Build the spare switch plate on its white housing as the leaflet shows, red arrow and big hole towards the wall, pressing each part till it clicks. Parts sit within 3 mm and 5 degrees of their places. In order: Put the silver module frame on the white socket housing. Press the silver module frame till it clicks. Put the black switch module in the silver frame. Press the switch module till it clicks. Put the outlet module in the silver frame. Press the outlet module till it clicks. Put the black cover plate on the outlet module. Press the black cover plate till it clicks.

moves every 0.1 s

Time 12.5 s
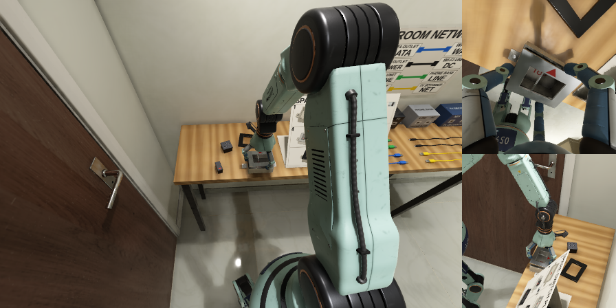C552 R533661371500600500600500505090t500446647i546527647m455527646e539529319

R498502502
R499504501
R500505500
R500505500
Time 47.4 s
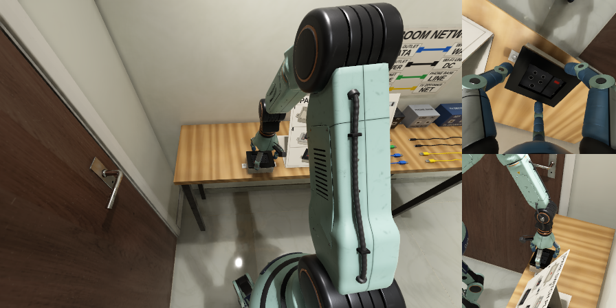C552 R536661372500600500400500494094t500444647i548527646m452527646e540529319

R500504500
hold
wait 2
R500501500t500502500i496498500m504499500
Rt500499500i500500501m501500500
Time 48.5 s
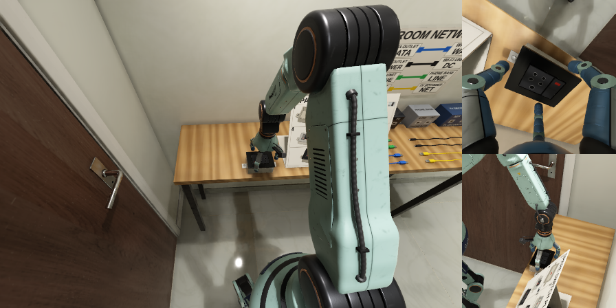C552 R536662372500600500400500494108t500438647i554530647m446530647e540530320

R500494499
R499492498
R497492496
R492495490
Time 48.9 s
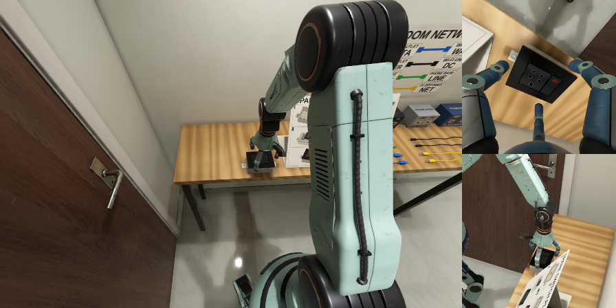C552 R535658371500600500400500494109t500438647i554531647m446531647e540528317

R489499485
R490501486
R493503489
R497506494
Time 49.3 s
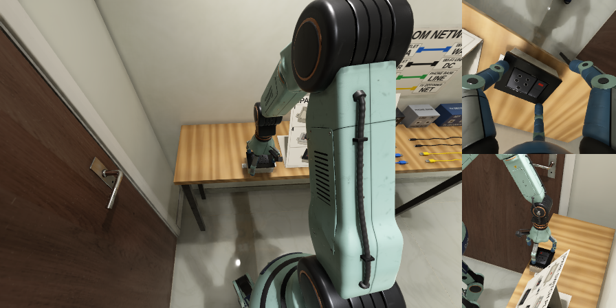C552 R531659365500600500400500495109t500438647i554531647m446531647e538526315

R499508499
R500509500
R500510500
R500510500499500500500
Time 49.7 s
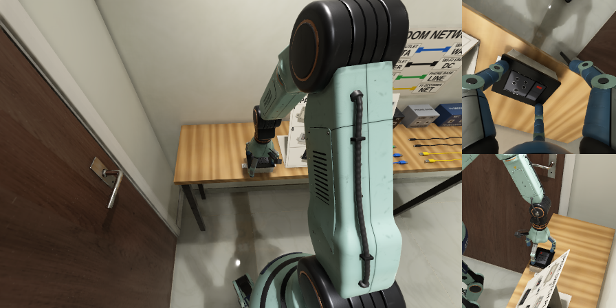C552 R531660366500600501400500495109t500437647i554531647m446531646e537527316

hold
hold
R500501500499500501500t500491500i507505500m491505501
R500492500501500501500t500489499m489506501
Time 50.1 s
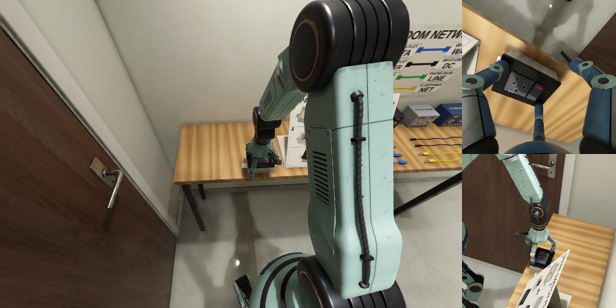C552 R531660365500600503400500495112t500436647i556532647m445532646e537526315

R501478500507500501500t500490499
R501466500514500502500t500498500m498501500
R502462500522500503500m502499500
R503463502528500504500t500502501
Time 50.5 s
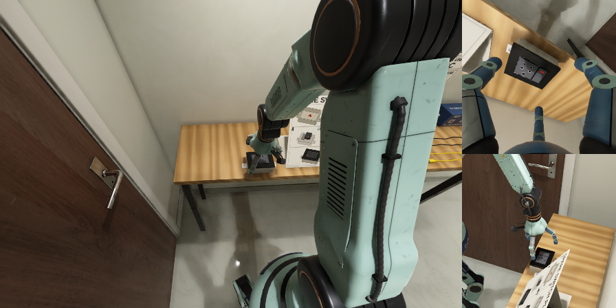C552 R531648366498597524400499495128t500428646i561535647m437536647e540516301

R504464504530500504500
R505465506530500504500t500501500
R505468507527501503500
R505471508524501503500
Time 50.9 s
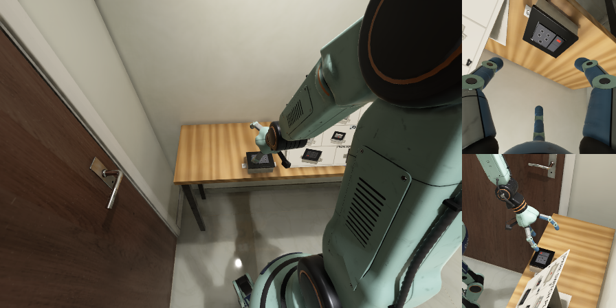C552 R533632369493578563400496494126t500429647i561535647m439535647e543509286

R504478507517501502500
R502484506511501501500
R501491504
hold
